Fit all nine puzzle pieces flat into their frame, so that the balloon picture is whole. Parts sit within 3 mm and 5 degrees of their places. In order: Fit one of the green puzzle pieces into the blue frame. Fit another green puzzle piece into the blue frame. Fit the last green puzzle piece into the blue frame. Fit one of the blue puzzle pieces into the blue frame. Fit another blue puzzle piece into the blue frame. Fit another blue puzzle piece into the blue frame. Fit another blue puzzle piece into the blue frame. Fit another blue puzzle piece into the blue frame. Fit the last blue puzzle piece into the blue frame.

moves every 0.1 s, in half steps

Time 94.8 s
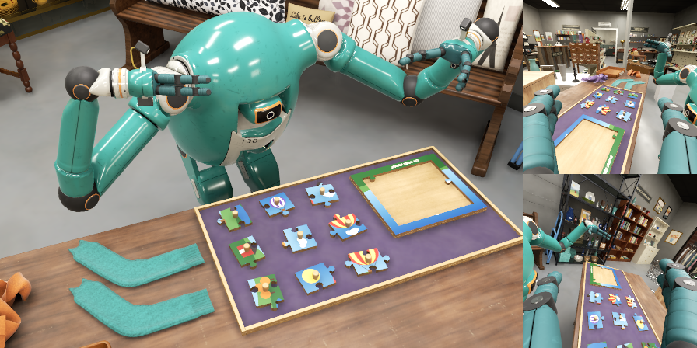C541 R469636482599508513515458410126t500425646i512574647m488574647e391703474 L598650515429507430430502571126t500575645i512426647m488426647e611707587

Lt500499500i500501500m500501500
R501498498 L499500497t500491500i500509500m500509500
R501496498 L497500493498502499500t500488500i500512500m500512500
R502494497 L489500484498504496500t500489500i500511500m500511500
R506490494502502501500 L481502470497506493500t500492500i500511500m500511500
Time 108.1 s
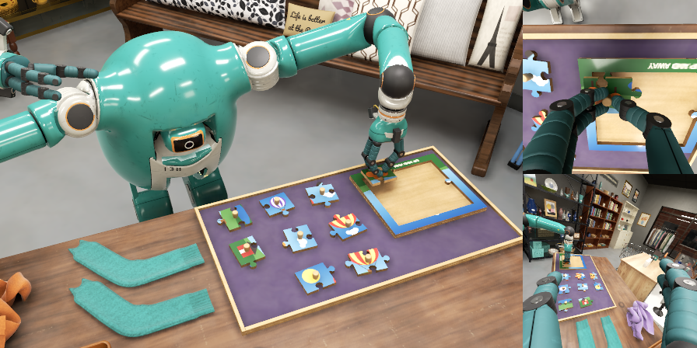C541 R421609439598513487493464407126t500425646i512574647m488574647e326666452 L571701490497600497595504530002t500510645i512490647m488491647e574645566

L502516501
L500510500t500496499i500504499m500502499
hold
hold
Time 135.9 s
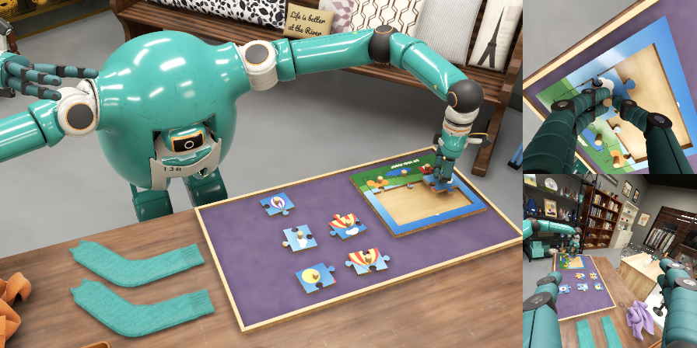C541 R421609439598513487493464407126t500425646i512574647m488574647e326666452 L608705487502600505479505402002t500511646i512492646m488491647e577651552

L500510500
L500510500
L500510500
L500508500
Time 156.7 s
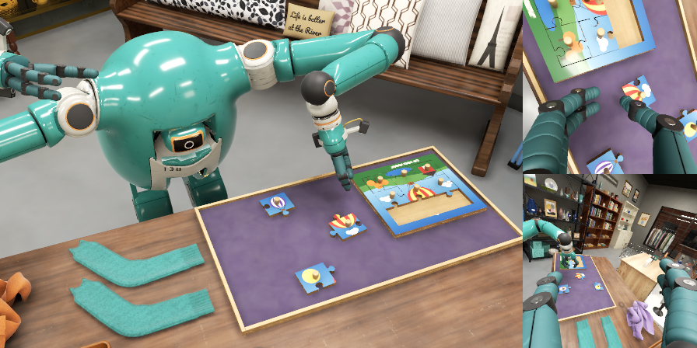C541 R421609439598513487493464407126t500425646i512574647m488574647e326666452 L544696474530593482503480402026t500522646i512479647m488479647e575648541

L376504494484416543500
L376512494498412549500
L388516493512418547500e478512421
L405520492522430540500
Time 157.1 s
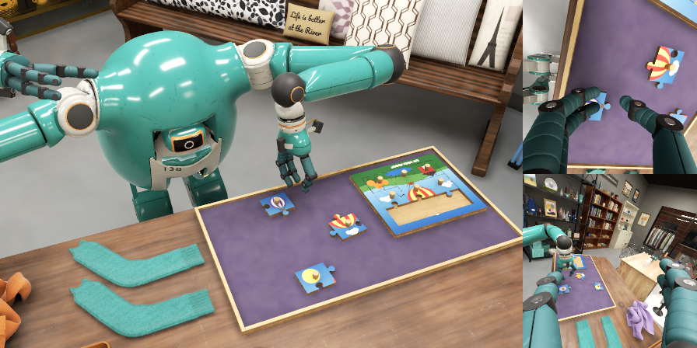C541 R421609439598513487493464407126t500425646i512574647m488574647e326666452 L517698474509599491564487424026t500522646i512479647m488479647e571650523

L435522494521452527500
L468524497515476515500
L490520498508492508500
L498514499
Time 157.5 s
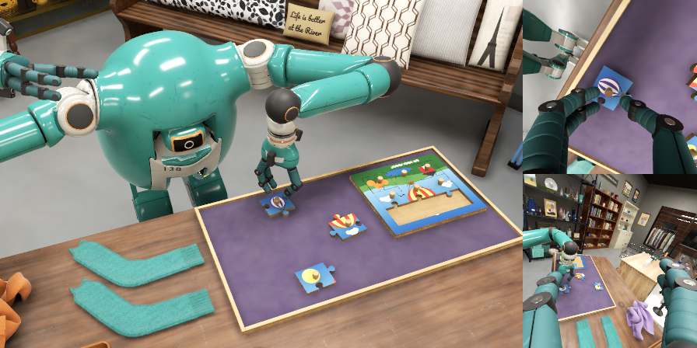C541 R421609439598513487493464407126t500425646i512574647m488574647e326666452 L508702473496600503580505441026t500522646i512479647m488479647e569654516

L500508500
hold
hold
L501510498t500498500i500503500m500502500
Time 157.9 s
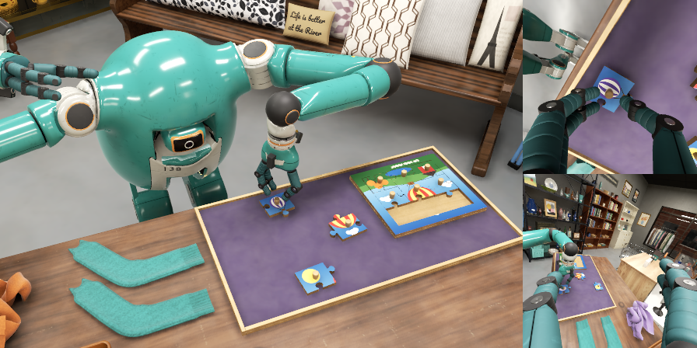C541 R421609439598513487493464407126t500425646i512574647m488574647e326666452 L508704473496600503580505441026t500522646i512479647m488479647e569654516

L501518498t500495500i500506500m500506500
L501524498t500495500
L500524500t500495500i500506500m500506500
L500520500t500495500i500506500m500506500
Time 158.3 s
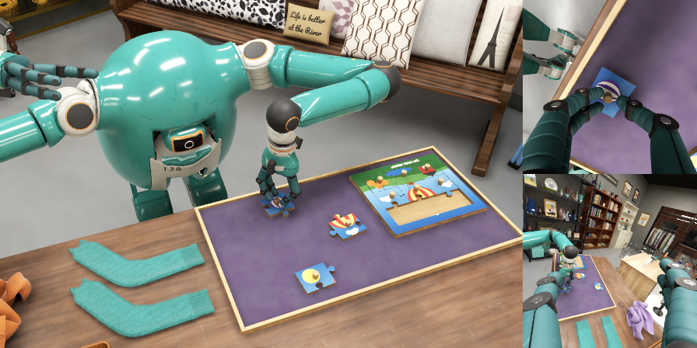C541 R421609439598513487493464407126t500425646i512574647m488574647e326666452 L508707473496600503580505440017t500518646i512484647m488484647e569657516

L500510500t500495500i500506500m500506500
L500504500t500495500i500506500m500506500
Lt500495500i500506500m500506500
Lt500495500i500507500m500506500
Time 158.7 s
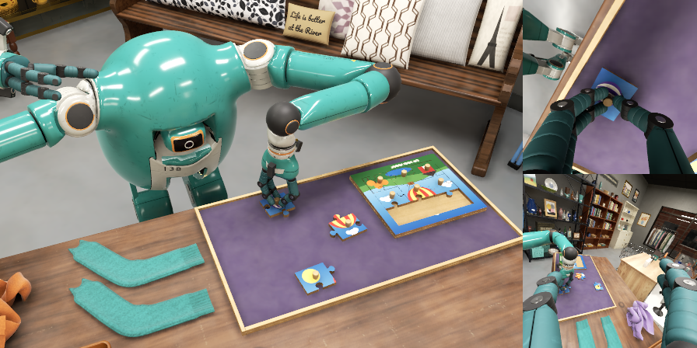C541 R421609439598513487493464407126t500425646i512574647m488574647e326666452 L508709473496600503580505440004t500512646i512490648m488490647e569657516

Lt500497499i500503499m500503499
Lt500495497i500504497m500504497
L500500500
L500492500m500503498
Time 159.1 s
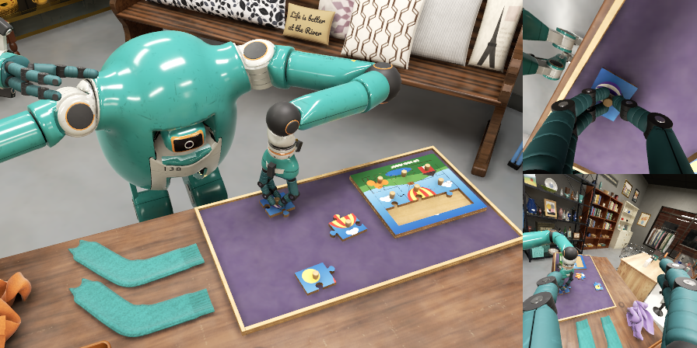C541 R421609439598513487493464407126t500425646i512574647m488574647e326666452 L508709473496600503580505440002t500511645i512492647m488491646e569657516

L500478500498500499500t500496498
L502464501490502493500
L506454502480508487500
L514450502474522480500
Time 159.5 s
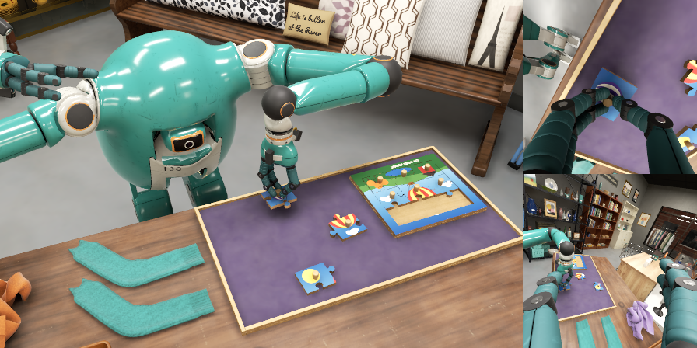C541 R421609439598513487493464407126t500425646i512574647m488574647e326666452 L509703473501600495579497438002t500511645i512492647m488491646e569653517

L529452499473538473500
L545466498482556466500
L557482494493572460500e509482530
L568492490509586460500e511488535
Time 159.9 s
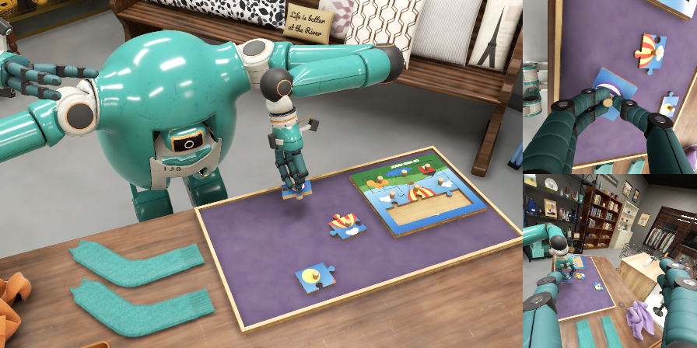C541 R421609439598513487493464407126t500425646i512574647m488574647e326666452 L520695471520595477537471412002t500511645i512492647m488491646e571648523

L576496489519592460500e513496540
L579500488527594462500e512500538
L576500489531592463500e511498535
L576500489532592466500
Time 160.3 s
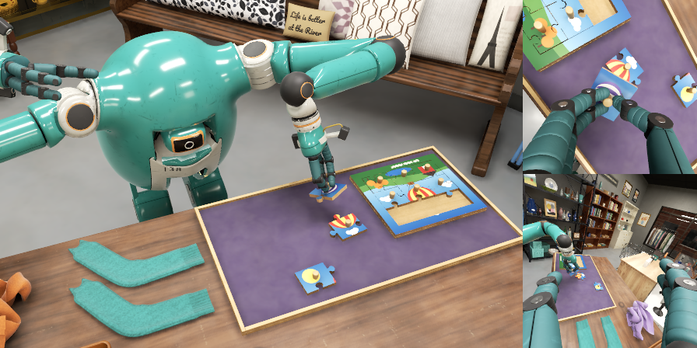C541 R421609439598513487493464407126t500425646i512574647m488574647e326666452 L537694469530593479466490407002t500511645i512492647m488491646e573647531

L576502489532592466500
L578502490535594465500
L578500490537596466500
L579500488538594467500
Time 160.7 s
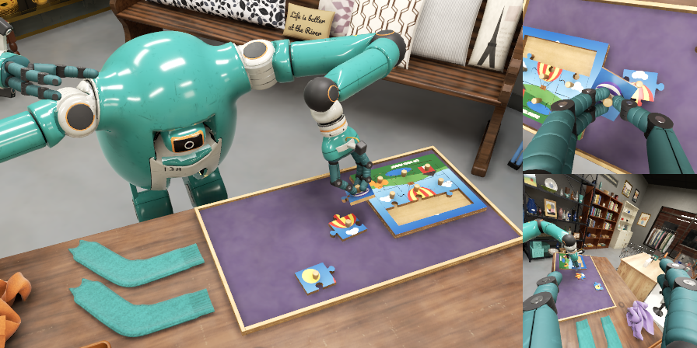C541 R421609439598513487493464407126t500425646i512574647m488574647e326666452 L554695467538590479416525452002t500511645i512492647m488491646e575648539

L576500489539592469500
L576500489540592474500e502492531
L576500489540590478500e502492531
L572504490541584491500e500494520
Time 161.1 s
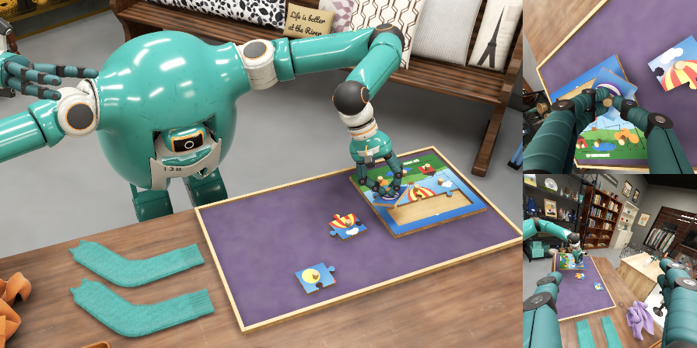C541 R421609439598513487493464407126t500425646i512574647m488574647e326666452 L569695465540589479411544514002t500511645i512492647m488491646e576647545

L565510491542576509500
L554516491538562527500
L538524493532546538500
L522528494522528536500
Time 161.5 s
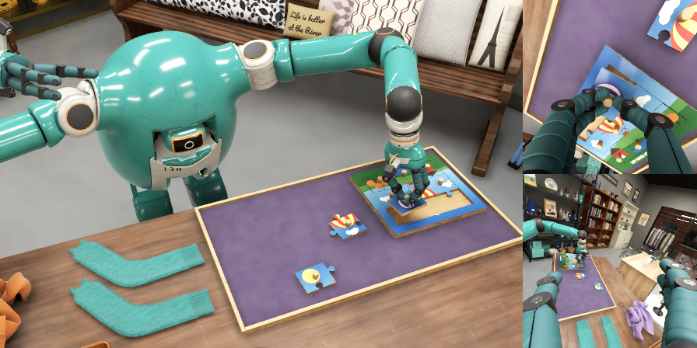C541 R421609439598513487493464407126t500425646i512574647m488574647e326666452 L580699463513599492425515564002t500511645i512492647m488491646e576648543

L510528498512512523500
L504524500506504511500
L502516501
L500510500
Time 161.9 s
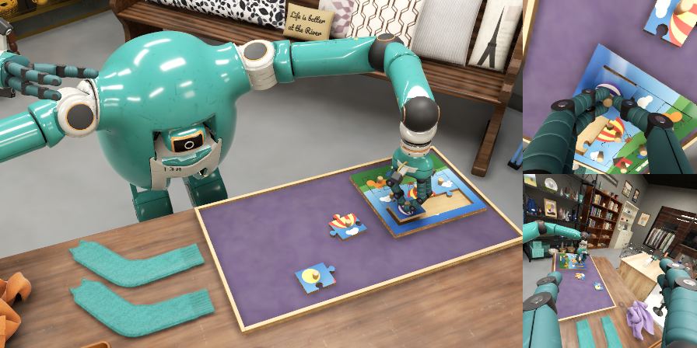C541 R421609439598513487493464407126t500425646i512574647m488574647e326666452 L581704463504600496426506567002t500511645i512492647m488491646e576651540

L498504499500500500500
hold
L500500500
hold
L502502501500502500500
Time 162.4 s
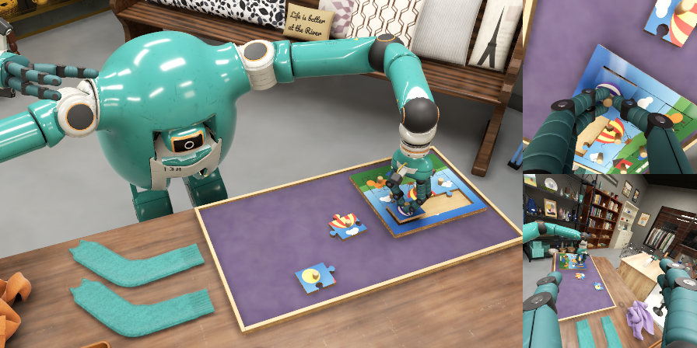C541 R421609439598513487493464407126t500425646i512574647m488574647e326666452 L581704463504600496426506567002t500511645i512492647m488491646e576651540

L501506503
L499510502
L500510500
L500510500
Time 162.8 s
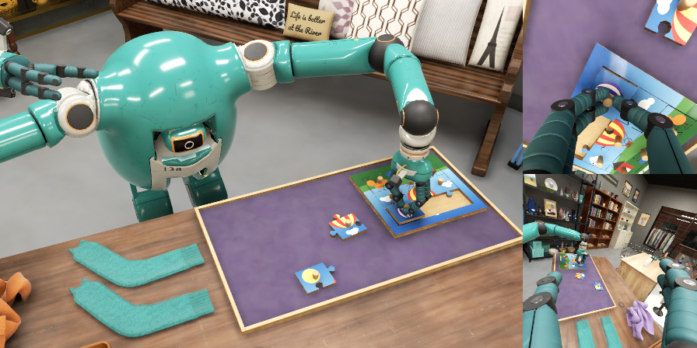C541 R421609439598513487493464407126t500425646i512574647m488574647e326666452 L581706463504600496427506568002t500511645i512492647m488491646e576651540

L500510500
L500510500
L500510500
hold
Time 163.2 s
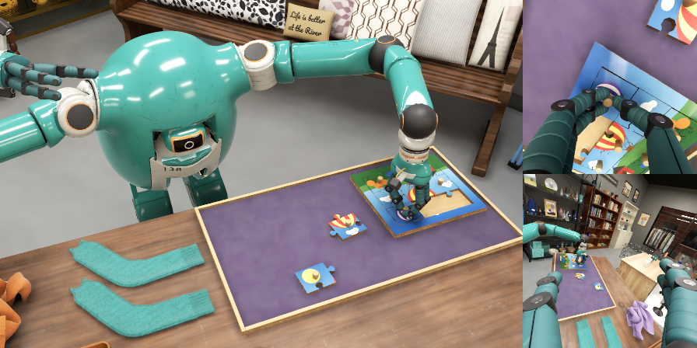C541 R421609439598513487493464407126t500425646i512574647m488574647e326666452 L581708463504600496427506568002t500511645i512492647m488491647e576652540

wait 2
Li500503499
Lt500501499i500499499m500499499
Lt500507500i500492500m500492500
Lt500511500i500488500m500488500
